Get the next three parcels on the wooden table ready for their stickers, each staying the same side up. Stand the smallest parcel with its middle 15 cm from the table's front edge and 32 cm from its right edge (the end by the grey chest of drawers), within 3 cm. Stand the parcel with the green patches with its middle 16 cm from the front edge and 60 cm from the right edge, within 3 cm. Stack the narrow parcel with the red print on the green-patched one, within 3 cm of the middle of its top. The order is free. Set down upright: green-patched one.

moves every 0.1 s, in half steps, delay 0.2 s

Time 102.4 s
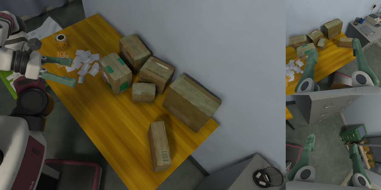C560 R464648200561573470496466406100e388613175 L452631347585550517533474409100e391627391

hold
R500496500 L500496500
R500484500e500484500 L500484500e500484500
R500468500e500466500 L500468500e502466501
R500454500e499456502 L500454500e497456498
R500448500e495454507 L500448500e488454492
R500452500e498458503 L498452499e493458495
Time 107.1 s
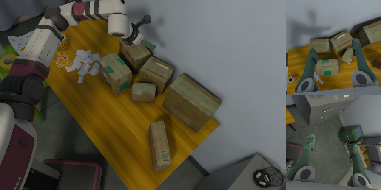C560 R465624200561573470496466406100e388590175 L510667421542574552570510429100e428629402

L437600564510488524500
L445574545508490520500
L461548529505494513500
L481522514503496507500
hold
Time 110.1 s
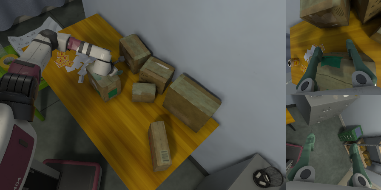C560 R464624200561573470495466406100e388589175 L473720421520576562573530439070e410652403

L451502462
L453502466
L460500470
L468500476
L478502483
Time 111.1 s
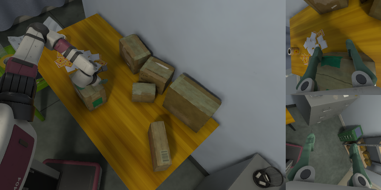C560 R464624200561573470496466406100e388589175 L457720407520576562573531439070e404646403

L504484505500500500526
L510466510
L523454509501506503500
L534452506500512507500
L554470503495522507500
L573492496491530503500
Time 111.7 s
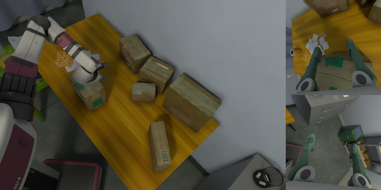C560 R464624200561573470496466406100e388589175 L460712409521576561571532437081e413631404

L579508494487532498500
L579516491485532497500
L578520488485532494500
L579522486486532493500
L578522485486532493500
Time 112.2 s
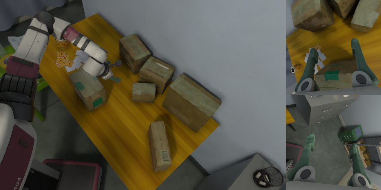C560 R464624200561573470496466406100e388589175 L480712407534582545550525417096e414639404

L576524484485534490500
L575526483486534488500
L573528482487532487500
L571530481489530485500
L568532481490528486500
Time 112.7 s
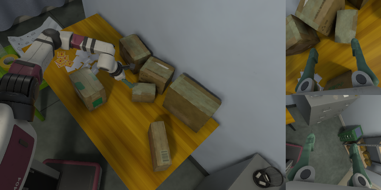C560 R464624200561573470496466406100e388589175 L501718403551584521523510403096e417659401

L563534482493526488500
L555532484493522488500
L541526487495516489500
L526518491498512492500
L512510493
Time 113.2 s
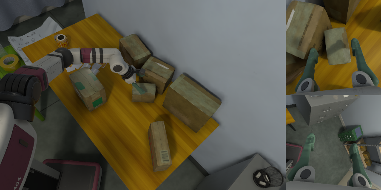C560 R464624200561573470496466406100e388589175 L518726399562578500501500400096e425674393

hold
hold
L501514498
L501526498
L501534498
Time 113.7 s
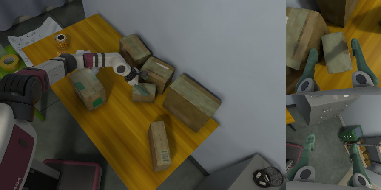C560 R464624200561573470496466406100e388589175 L520728398564576498497500400096e427677391

L500536500
L500534500
L500528500
L500524500
L499522502
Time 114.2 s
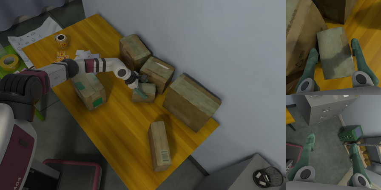C560 R464624200561573470496466406100e388589175 L520737397565576498497500400096e428682387

hold
hold
hold
hold
L496500492500502500500
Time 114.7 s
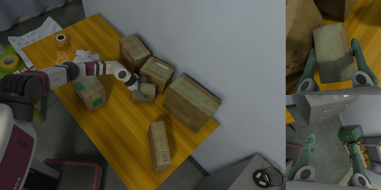C560 R464624200561573470496466406100e388589175 L520740397564576498497500400096e429683385

L491498482500506500500
L486498471500508500500
L483496462500510500500
L476498450500512500500
L471498439500514500500
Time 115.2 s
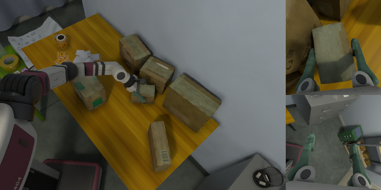C560 R465624201561573470496466406100e388589175 L518740393564577495492500400096e425684386

L467498434500516500500
L467498431500518500500
L466500429499518502500
L466500429497518501500
L466500429497516501500
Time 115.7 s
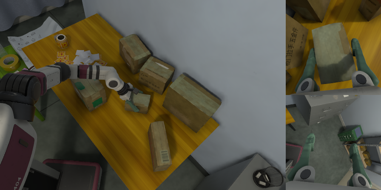C560 R464624200561573470495466406100e388589175 L510740376563577486478501402096e416686385

L466500429500516500500
L466498429500516500500
L466500429499514502497
L469500433499512502496
L471498439500510500509
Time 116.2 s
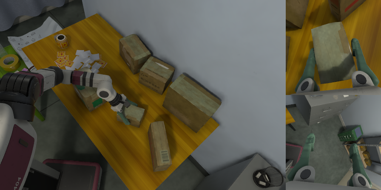C560 R464624200561573470496466406100e388589175 L500740356560576477464501407096e409690381

L474500449500508500500
L479500457499506502490
L483502469497504501500
L489504478
L495502489500502500500
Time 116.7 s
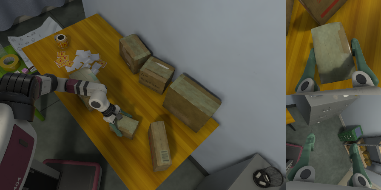C560 R464624200561573470495466406100e388589175 L493740341558577473457500410096e404695374

L499502497
hold
hold
L502502501500500500505
hold
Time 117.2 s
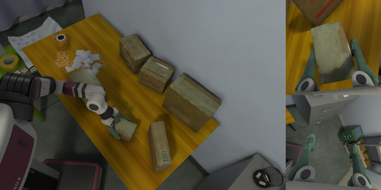C560 R464624200561573470496466406100e388589175 L492740339558577472456500410090e403695373

hold
hold
hold
L501498498500500500504
hold
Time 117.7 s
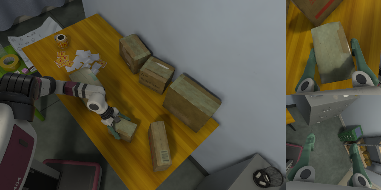C560 R464624200561573470496466406100e388589175 L492741339558577472456500410096e403696373

L500500500
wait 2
L500498500
L500484500
L500464500
L500446500500504500500
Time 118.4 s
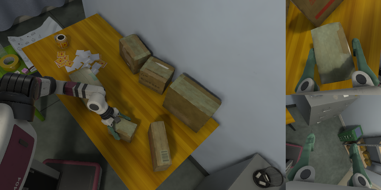C560 R464624200561573470496466406100e388589175 L492740339558577472456500410100e404695374

L502434497503510499500
L514434490503520499500
L524442482501530498500
L535444478502534497500
L542440473502536494500
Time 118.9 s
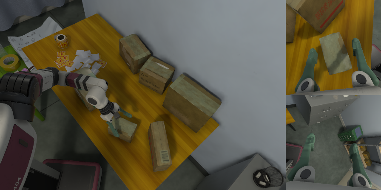C560 R464624200561573470495466406100e388589175 L494724338555577466446501416100e412687384

L549442471499536494500
L553448468498534496500
L559456467498534496500
L563466468498534496500
L569478467497534498500
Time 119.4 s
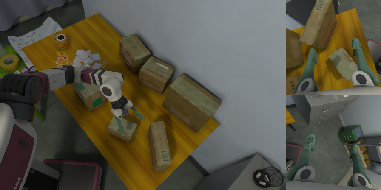C560 R464624200561573470496466406100e388589175 L507709330543575450421504438100e434686381

L571490466496534499500
L570502465496534499500
L567514466496532499500
L556522468496530502500
L544528472498524503500
